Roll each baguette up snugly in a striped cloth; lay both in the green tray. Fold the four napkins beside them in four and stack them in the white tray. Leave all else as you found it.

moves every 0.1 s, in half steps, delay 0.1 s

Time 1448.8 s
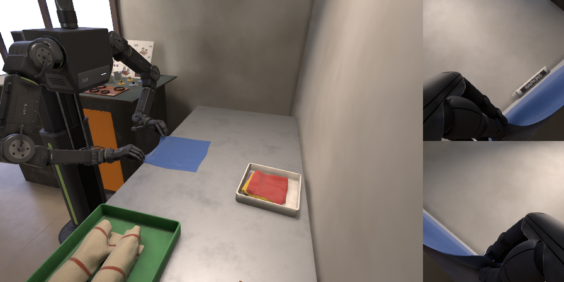C528 R426642472581558510558419507000t513532605i518545606m503544606r489543603l477546592e346597410 L440642527562562452451579538000t512465606i518457606m502461606r489462602l477461592e410582610

Rt500507500i500494498l500495500
Rt501508497i499496499m501496498
Rt502519493i499490497m501493497
Rt503528487i498485493m501491495
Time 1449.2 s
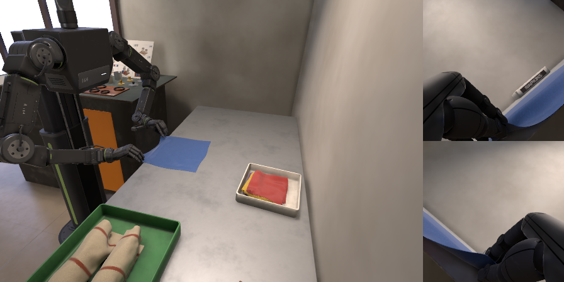C528 R426642472580559510558419507000t513531606i518543606m503541606r489538602l477540592e346596409 L440642527562562452451579538000t512465606i518457606m502461606r489462602l477461592e410582610

R498500499t503529487i498485493
hold
hold
hold
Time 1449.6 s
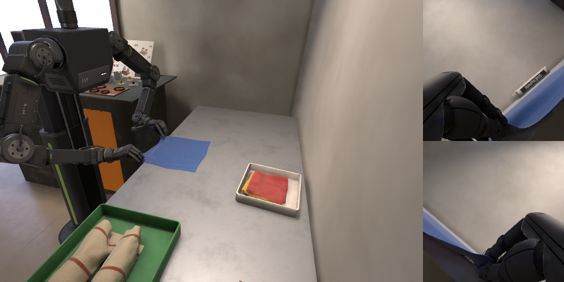C528 R426642472580559510558419507000t513535605i518542606m502539605r489538602l477540592e346596409 L440642527562562452451579538000t512465606i518457606m502461606r489462602l477461592e410582610

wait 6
R497496501 L498498499
R497486501e505486496 L498486499e500488500
R498470499e505468496 L498470499e500470500
R498452499e505452496 L499450502e499452502
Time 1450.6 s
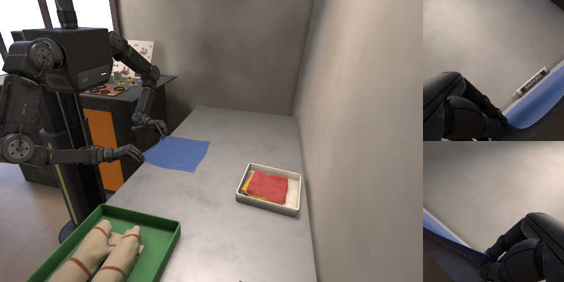C528 R426642472580559510558419507000t513535605i519542606m502539605r489538602l477540592e346596409 L440642527562562452451579538000t512465606i518457606m502461606r489462602l477461592e410581610

R498438499e500444496 L497438501e500442504
R497436501e498442496 L497436501e500440504
R499438502e499444497 L498438499e501442503
R499444502e500446500 L498444499e500446500
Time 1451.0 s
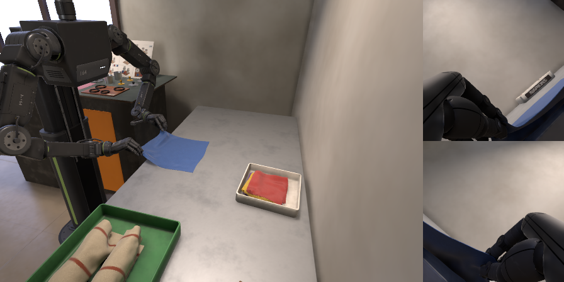C528 R426633471580559510558419507000t513535605i519542606m502539605r489538602l477540592e346587408 L440633527562562452451579538000t512465606i518457606m502461606r489462602l477461592e410573611

R500458500e502450504 L498458499e499454495
R498476499 L498476499e500470493
hold
hold
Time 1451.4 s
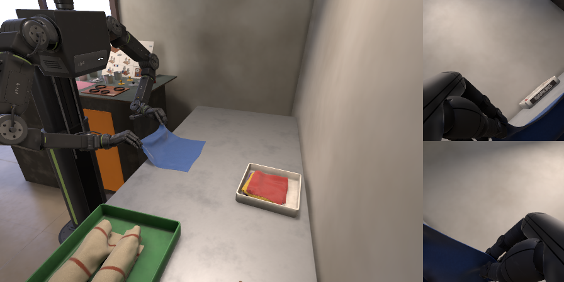C528 R426625472580559510558419507000t513535605i519542606m502539605r489538602l477540592e346579409 L440625527562562452451579538000t512465606i518457606m502461606r489462602l477461592e410565610

hold
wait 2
L499496502
R500492500499500502500 L500492500
R501486498 L504486498
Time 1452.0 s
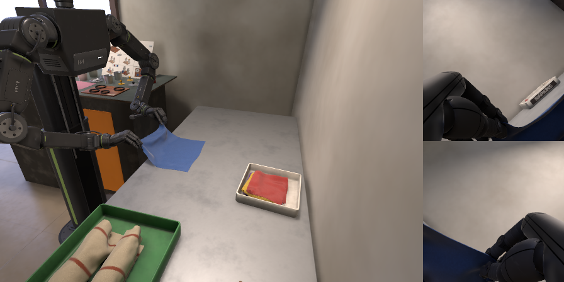C528 R426625472580559510558419507000t513535605i519542606m502539605r489538602l477540592e346579409 L440625527562562452451579538000t512465606i518457606m502461606r489462602l477461592e410564610

R505476496501502503500 L509476496502500501500
R509466493500504504500 L513466494
R513452494500506504500 L518452492502498504500
R517442491499508506500 L524440491502498504500
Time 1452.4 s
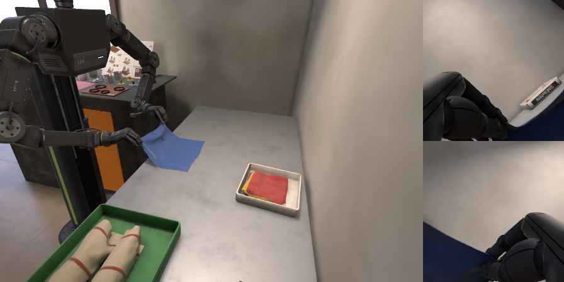C528 R427622471579560509560420507000t513535605i519542606m502539605r489538602l477540592e346578408 L441622526562562452451578538000t512465606i518457606m502461606r489462602l477461592e410562611

R518432490499508509500 L528428488504498505500
R522424487499510509500 L533420487504498505500
R523420485499510509500 L535418484504498505500
R523420481499512509500 L537418480502498504500
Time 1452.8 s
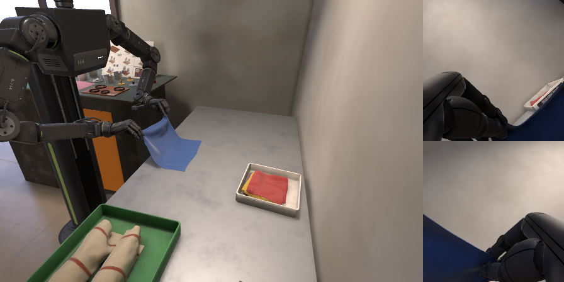C528 R430612469577564505564423504000t513536605i519543606m502539605r489538602l477540592e345575405 L446611525561565455448576539000t512465606i518457606m502461606r489462602l477461592e412556615

R522422478499512509500e515486483 L539420474502500504500
R522426474500514507500e517486482 L541424471502502504500
R524430470499514506500 L543428463504504505500
R525434466500516504500 L545432459502504504500e535480488
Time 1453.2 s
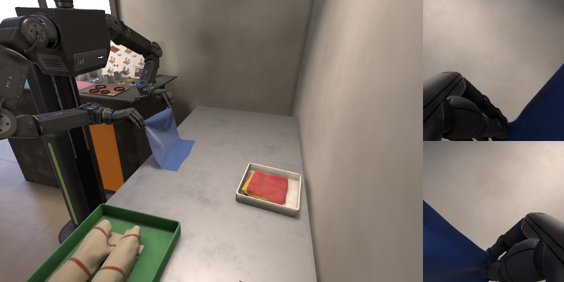C528 R434599465573568500568427500000t513536605i519543606m502539605r489538602l477540592e347573402 L453598521559568456446573541000t512465606i518457606m502461606r489462602l477461592e414551617

R525438461500518504500 L546436453502506504500
R524440459500518504500 L547438449502506504500
R524442459500518504500 L548440447502508504500
R524442456501518503500 L549440445503508502500
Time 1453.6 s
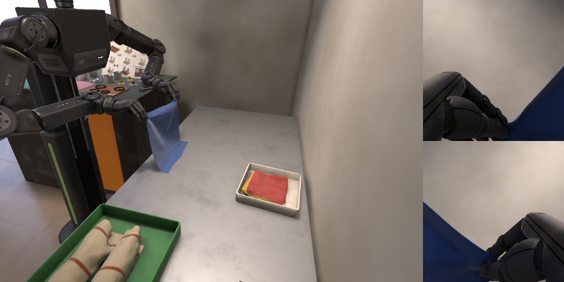C528 R439588459571571493570429493000t513536605i519543606m502539605r489538602l477540592e350571400 L461587513556570456445571544000t512465606i518457606m502461606r489462602l477461592e420548614

R524446456501518503500e512500500 L550444443503508502500
R524448456501518503500e505508508 L550446443503508502500
R525454454502516504500e502514513 L549452441502508504500
R524458451503516502500e500514512 L548456438502508504500
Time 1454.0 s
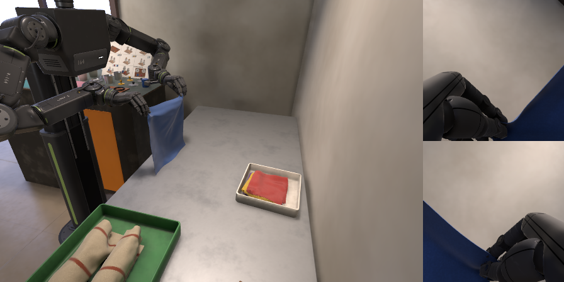C528 R443579451568572486571431486000t513536605i519543606m502539605r489538602l477540592e352570399 L469578504552572455446569548000t512465606i518457606m502461606r489462602l477461592e428547609

R523466449503516502500e500512512 L549464433502510504500
R524472447503516502500e499512513 L550470432503510502500
R525478445504514500500e497510512 L551476430502510501500
R524482444506514501500e500504504 L550480427502510501500
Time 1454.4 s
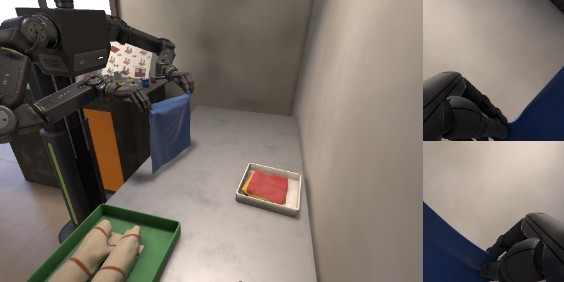C528 R448573443565574482571433478000t513536605i519543606m502539605r489538602l477540592e352572401 L478572493548574453447567552000t512465606i518457606m502461606r489462602l477461592e437544600

R524486444506514501500 L551482426502512501500
R524486444506514501500 L548484426503512502500
R522488448504514500500 L546486430503512502500e540474433
R520488451504512500500 L542486437502510501500
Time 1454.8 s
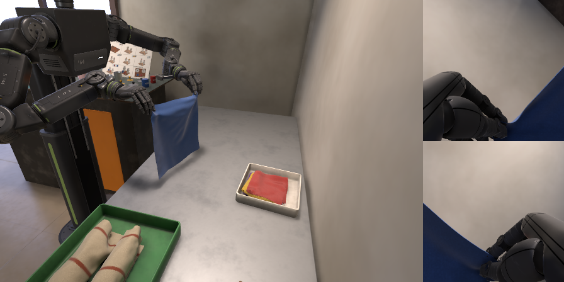C528 R452571433562575480569434470000t513536605i519543606m502538605r489538602l477540592e352572401 L487569480544575451450566556000t512465606i518457606m502461606r489462602l477461592e445542589

R514490460504510500500 L536488447502508501500
R512490468503508499500 L527490458502506501500
R509492477503506499500 L520492470
R506494485 L514494480500504500500
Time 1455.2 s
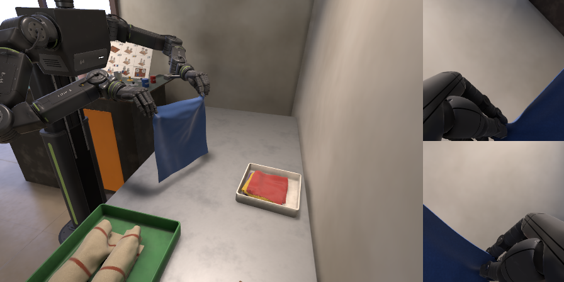C528 R455570426561576478568436464000t513536605i519543606m502538605r489538602l477540592e354570399 L493568470541576450452564560000t512465606i518457606m502461606r489462602l477461592e449538580

R502496492
R499498497500502500500
hold
hold
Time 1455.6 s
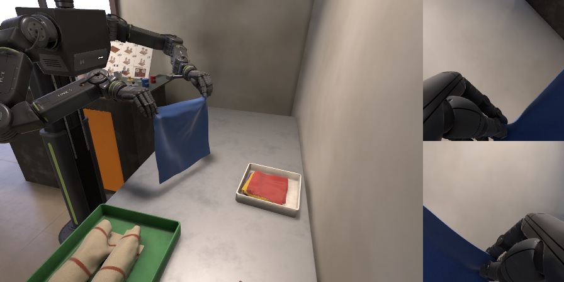C528 R456569424561576477567436462000t513536605i519543606m502538605r489538602l477540592e354570399 L495567468540577449453564560000t512465606i518457606m502461606r489462602l477461592e450537577

hold
hold
hold
hold
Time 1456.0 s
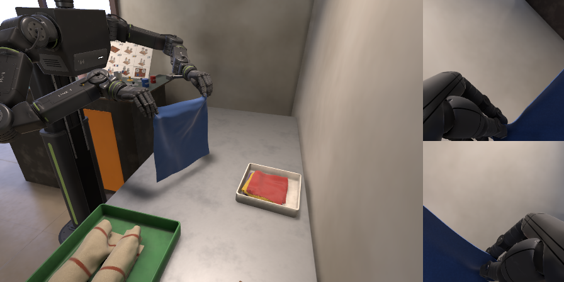C528 R456569424560576477567436462000t513536605i519543606m502538605r489538602l477540592e354570399 L495567468540577449453564560000t512465606i518457606m502461606r489462602l477461592e450538577

hold
hold
hold
hold
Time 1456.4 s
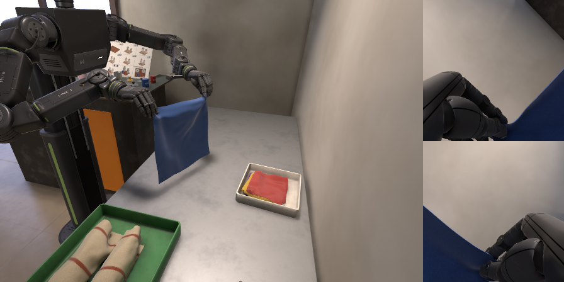C528 R456569424560576477567436462000t513536605i519543606m502538605r489538602l477540592e354570399 L495567468540577449453564560000t512465606i518457606m502461606r489462602l477461592e450538577

hold
hold
hold
hold
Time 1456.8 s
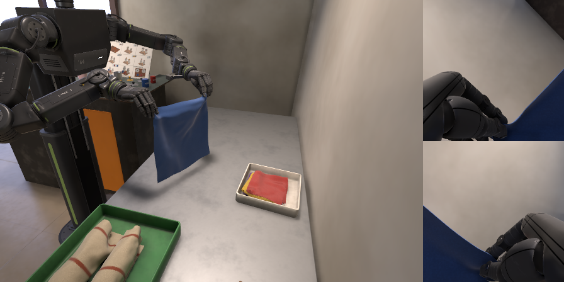C528 R456569424560576477567436462000t513536605i519543606m502538605r489538602l477540592e354570399 L495567468540577449453564560000t512465606i518457606m502461606r489462602l477461592e450538577

B501501498
B506507490
B513516478
B521526464
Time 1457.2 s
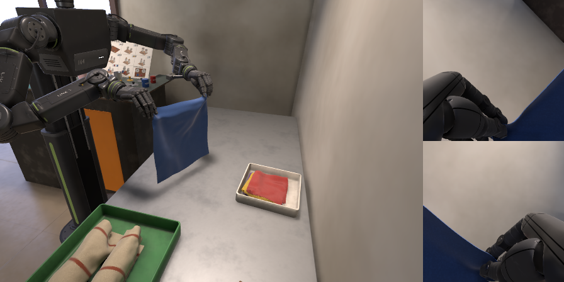C528 R456569422560576476566436461000t513536605i519543606m502538605r489538602l477540592e354570400 L496567465539576449455564561000t512464606i518457606m502461606r489462602l477461592e452538576

B529534453
B535540444
B539545437
B542547432
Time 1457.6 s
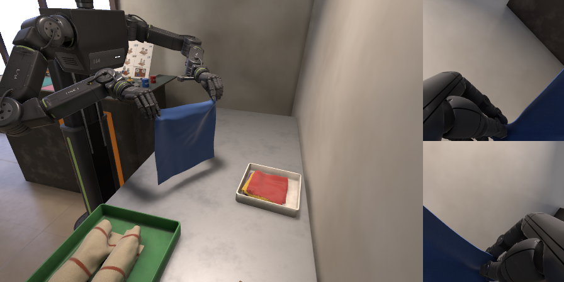C528 R459569419556576467559436452000t513536605i519544606m502538605r489538602l477540592e355570410 L505567456531576443464564567000t512464606i518457606m502461606r489462602l477461592e475538572

Rt502523488 B543548430
L497498501 B542547431
Rm502494497 B539545436
B535540443
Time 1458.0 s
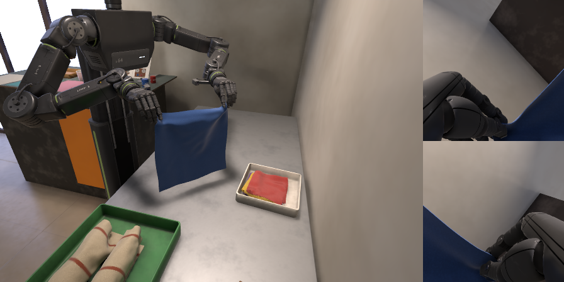C528 R462569412548576456548436440000t513537604i519544606m502538605r489538602l477540592e357570425 L514567439518577438478564573000t512464605i518457606m502461606r489462602l477461592e509538559

B530534451
B523527462
R492498498 B515518475
B506508488
